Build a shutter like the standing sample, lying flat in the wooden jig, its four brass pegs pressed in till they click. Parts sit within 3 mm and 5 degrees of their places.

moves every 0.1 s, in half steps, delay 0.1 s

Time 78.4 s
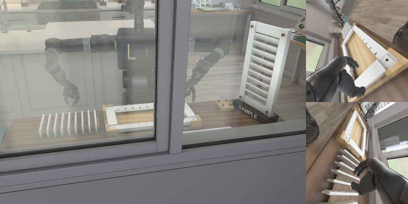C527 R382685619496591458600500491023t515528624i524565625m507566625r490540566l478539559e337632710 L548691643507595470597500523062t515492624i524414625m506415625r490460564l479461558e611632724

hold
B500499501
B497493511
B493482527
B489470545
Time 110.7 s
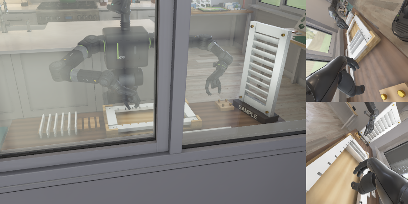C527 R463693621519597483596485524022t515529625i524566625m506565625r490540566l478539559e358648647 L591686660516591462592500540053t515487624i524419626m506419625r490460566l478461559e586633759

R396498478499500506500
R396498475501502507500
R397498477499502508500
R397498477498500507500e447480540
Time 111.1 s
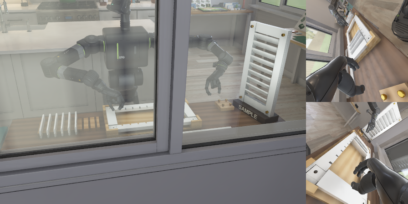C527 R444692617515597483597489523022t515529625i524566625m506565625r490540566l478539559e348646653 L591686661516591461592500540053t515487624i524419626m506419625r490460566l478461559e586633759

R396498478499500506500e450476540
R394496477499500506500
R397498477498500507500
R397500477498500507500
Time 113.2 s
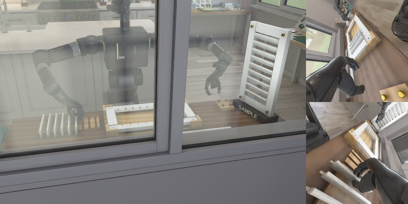C527 R391705606504598480597500523010t515534624i524559625m506559625r490540566l478539559e330640672 L591686661516591462592500540053t515487624i524419626m506419625r490460566l478461559e586633759

R500500500t500500499i500499500m500501500
Rt501507498i499497499m500498499r500500499
Rt501514495i499495497m500495497r500500497l501501498
R500496500t502517494i498492497m500493497
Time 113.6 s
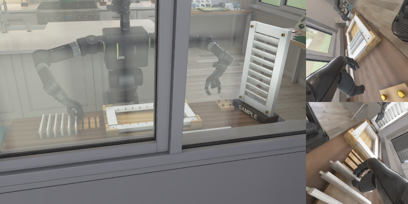C527 R391705606504598480597500523007t515535624i524557626m506558625r490540566l478539559e330641672 L591685661516591461592500540053t515487624i524419626m506419625r490460566l478461559e586633759

R500490500r500500497l501501497
R498476501m499493497r500500497
R500462503i499491497r500500497l500500498
R504444502r500500497l500500498
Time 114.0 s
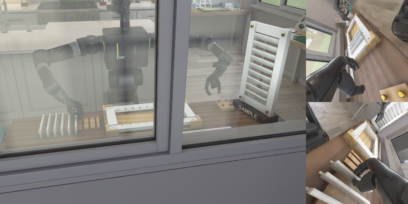C527 R390702606504598480597500523005t515537624i523557625m506558625r490540562l479540556e329639672 L591686660516591462592500540053t515487624i524419626m506419625r490460566l478461559e586633759

R515434503
R549446510500500497500r500501497l500501498
R581466518502500496500
R600484523502500496500r500501498l500501498
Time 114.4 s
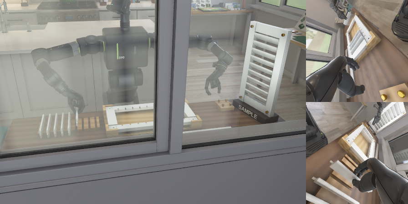C527 R398691607505598480597499522005t515537624i524557625m506558625r490541558l478541553e330638670 L591685661516591461592500540053t515487624i524419626m506419625r490460566l478461559e586633759

R604496525502500496500
R606500523501500494500t501515495r499501499l500501498e533510461
R603498523
R603496523499500496500
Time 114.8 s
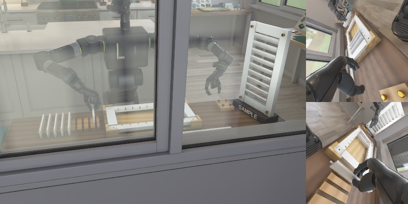C527 R417690611508598481597497523005t515537624i524557625m506558625r490542557l478541551e335640664 L591686661516591462592500540053t515487624i524419626m506419625r490460566l478461559e586633759

R604498525501500494500r500501499
R602500526501500494500
R601500524501500494500
R601498524501500494500e565510456
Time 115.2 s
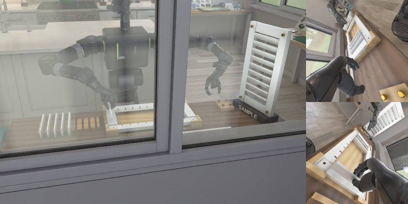C527 R443690617511598481597493522005t515537624i524557625m506558625r490543556l478542551e348645653 L591686660516591462592500540053t515487624i524419626m506419625r490460566l478461559e586633759

R603498523501500494500e568506456
R601498524e573508460
R601500524501500494500e578512463
R603496523e582510468
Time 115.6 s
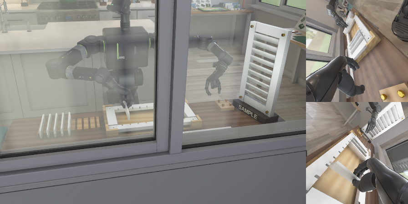C527 R465690621514597482597491522005t515537624i524557625m506558625r490543556l478542551e364647643 L591686660516591462592500540053t515487624i524419626m506419625r490460566l478461559e586633759

R601498524501500494500e584510471
R600498525e587508477
R600500525501500494500e587508481
R594498522
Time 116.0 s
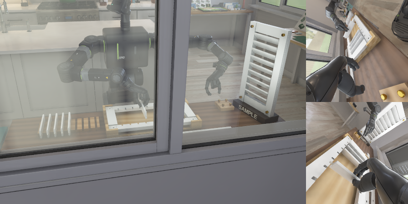C527 R488690626516597483597488522005t515537624i524557625m506558625r490543556l478542551e383648638 L592686660516591462592500540053t515487624i524419626m506419625r490460566l478461559e586633759

R586502521501500494500
R555512515
R523522507
R505518503
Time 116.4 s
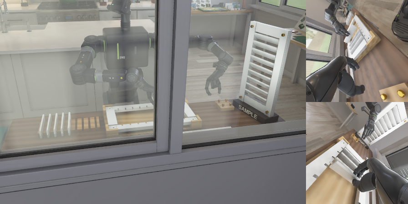C527 R503692629519597484596485522005t515537624i524557625m506558625r490543556l478542550e394650637 L592686660516591462592500540053t515487624i524419626m506419625r490460566l478461559e586633759

hold
hold
hold
hold
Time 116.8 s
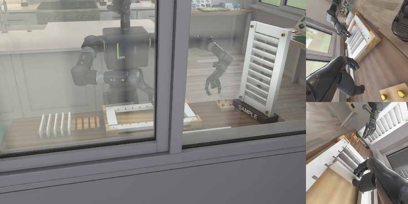C527 R504694629519597484596485522005t515537624i524557625m506558625r490543556l478542551e395652637 L592686660516591461592500540053t515487624i524419626m506419625r490460566l478461559e586633759

hold
R496496501
hold
R496496501
hold
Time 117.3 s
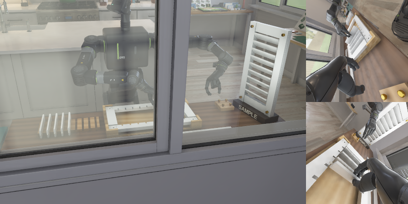C527 R504694629519597484596485522005t515537624i524557625m506558625r490543556l478542551e394652637 L591686660516591462592500540053t515487624i524419626m506419625r490460566l478461559e586633759

hold
R493508501502502493500
R490520500504504489500
R487526500504502492500
R490526500
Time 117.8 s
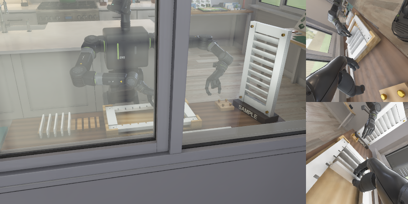C527 R503696629523596485596480521005t515537624i524557625m506558625r490543556l478542550e392654638 L592686660516591462592500540053t515487624i524419626m506419625r490460566l478461559e586633759

R496522501t503515494i498491496
R500514503
R505506503
R508506504
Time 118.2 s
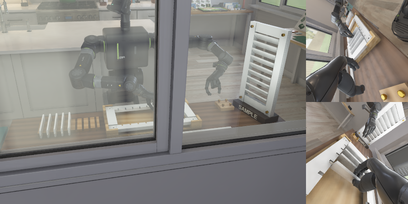C527 R503701629525596485596479520005t515537624i524556625m506557624r490543556l478542550e391657640 L591686660516591461592500540053t515487624i524419626m506419625r490460566l478461559e586633759

R508508504
R504506502
R498502501
R494502499
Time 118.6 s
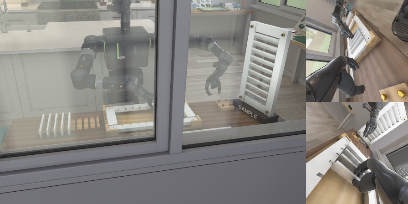C527 R504702630524596485596479520005t515537624i524556625m506557624r490543556l478542551e393658640 L592686660516591462592500540053t515487624i524419626m506419625r490460566l478461559e586633759

hold
R496500501
hold
hold
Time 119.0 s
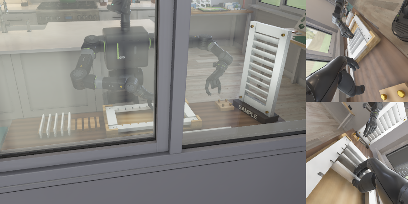C527 R504703630524596485596479521005t515537624i524557625m506557624r490543556l478542550e392658640 L591686661516591461592500540053t515487624i524419626m506419625r490460566l478461559e586633759

Rt502511497i499493498m500495498
R497498500t500504499i500498499m500498499
R497496500t500499500i500501500m500501500
R496494501t500499500
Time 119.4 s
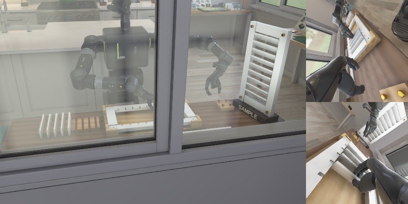C527 R504703630524596485596479520006t515536624i524557625m506558624r490543556l478542550e392658640 L591686660516591462592500540053t515487624i524419626m506419625r490460566l478461559e586633759

R495482504t500499500i500502500m500502500
R490466503t500498500i500502500m500503500
R476452496t500494500i500506500m500506500r500499501l500499501
R457452488500500503500i500506500r500497503l501497503e465466492
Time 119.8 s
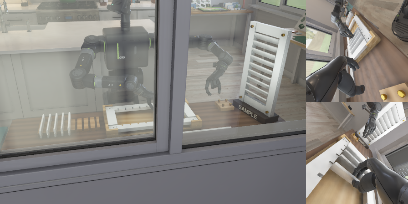C527 R503699630524596485596479520010t515534624i524559625m506560625r490543556l478542550e391657639 L591686660516591462592500540053t515487624i524419626m506419625r490460566l478461559e586633759

R427468482498500504500r500498506l500499504e440470499
R401486479499500506500t500498500r500499504l500499503e418482509
R390496478499500506500m500501500r500500503l501499505e410488518
R390498478499498506500r500500502l501499504e412488524
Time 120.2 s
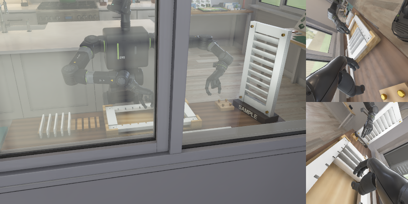C527 R489693626522596484596482520021t515529624i524565625m506565625r490540561l478540554e378651640 L592686660516591461592500540053t515487624i524419626m506419625r490460566l478461559e586633759

R392498476499498506500r500500502l501500504e416486529
R390498475499500506500i500501500r500500502e419486534
R392498476499500506500r500500502e422486537
R389498476499498506500r500500502e427484540
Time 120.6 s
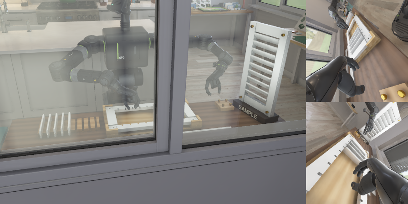C527 R465692621518597483597485521022t515528624i524565625m506566625r490540564l479539559e360649646 L591686660516591461592500540053t515487624i524419626m506419625r490460566l478461559e586633759

R389498476499498506500
R390496475498500507500r500500501
R389500476498500507500
R392498476499500506500
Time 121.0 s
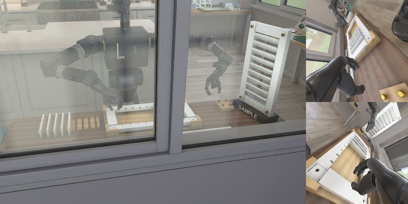C527 R441692616514597482597490522023t515528624i524566625m506566625r490540566l479539560e345645655 L591686661516591461592500540053t515487624i524419626m506419625r490460566l478461559e586633759

R392498476499500506500
R392498476499500506500
R390498475499500506500e465476536
R389498476499498506500
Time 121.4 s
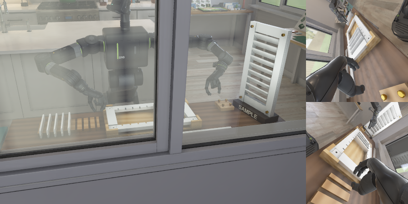C527 R415692611510598481597494522023t515528624i524566625m506566625r490540566l479539560e333641667 L591686661516591461592500540053t515487624i524419626m506419625r490460566l478461559e586633759

R389498476498498507500
R392500476498500507500
R400506477499500506500
R413516480499500506500
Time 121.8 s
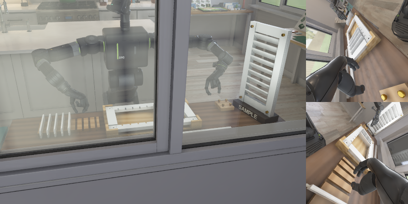C527 R394692606507598480597498523023t515528624i524566625m506566625r490540566l479539560e329638672 L591685661516591461592500540053t515487624i524419626m506419625r490460566l478461559e586633759

R444528488
R478532495
R497522500
hold
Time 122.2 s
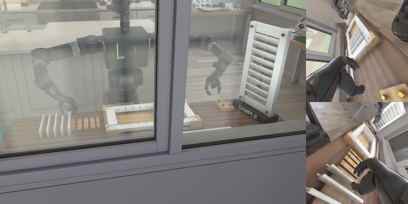C527 R382698604505598480597500523023t515528624i524566625m506566625r490540566l479539560e328639674 L591685661516591461592500540053t515487624i524419626m506419625r490460566l478461559e586633759

hold
hold
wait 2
R502500499
hold
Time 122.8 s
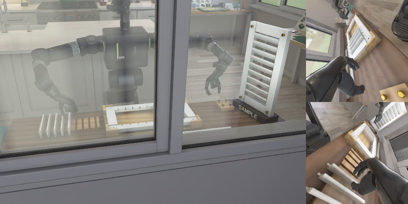C527 R382698604505598480597500523023t515528624i524566625m506566625r490540566l479539560e328639674 L591685661516591461592500540053t515487624i524419626m506419625r490460566l478461559e586633759

hold
hold
R500516500t500504500i500496500m500496500
R500532500
R498532501t500504500i500496500
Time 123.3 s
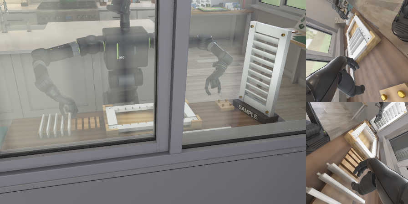C527 R382700603505598480597500523021t515529624i524565625m506565625r490540566l479539560e328639674 L591685661516591461592500540053t515487624i524419626m506419625r490460566l478461559e586633759

R498522501t500504500i500496500m500496500
R500512500i500496500
Rt500504500i500496500m500496500
Rt500504500i500496500m500496500
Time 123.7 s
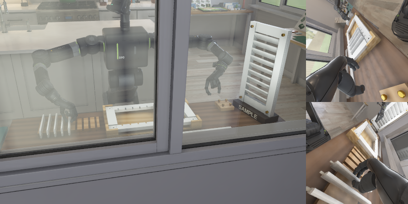C527 R382705603505598480597500523010t515534624i524559625m506559625r490540566l479539560e329641673 L591685661516591461592500540053t515487624i524419626m506419625r490460566l478461559e586633759

Rt500499500i500495500m500496500
Rt500503499i499499500m500500499
Rt501510496i499497498m500498498r500500498l500500498
R500496500t502518494i498495497m500496497r500500497
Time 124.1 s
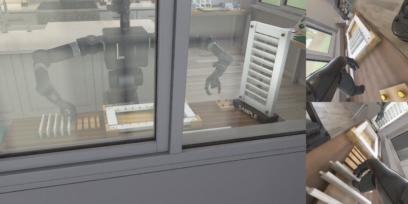C527 R382705603505598480597500523008t515534624i524557626m506557625r490540566l479539560e329641673 L591685661516591461592500540053t515487624i524419626m506419625r490460566l478461559e586633759

R500490500t502517494i498493497m500493497r500500497l501500497
R500478500t502515495r500500497
R501464502i499492497r500500497l501501498
R504446502r500500497l500500498
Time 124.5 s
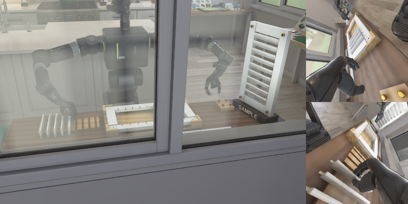C527 R382703603505598480597500523005t515537624i523557625m506558624r490540562l479539557e329640673 L591685661516591461592500540053t515487624i524419626m506419625r490460566l478461559e586633759

R514434504t501514495r500500497l500500498
R544444511502500499500e500484497
R578466517502500496500r500501498l500501498
R597484522
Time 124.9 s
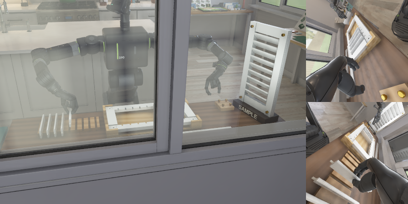C527 R386692605505598480597500523005t515537624i524557625m507558624r490540559l479540554e328637674 L591685661516591461592500540053t515487624i524419626m506419625r490460566l478461559e586633759

R603494523502500496500
R604498525501500494500r500501498l500501498
R600500523501500494500
R601498524e533514464
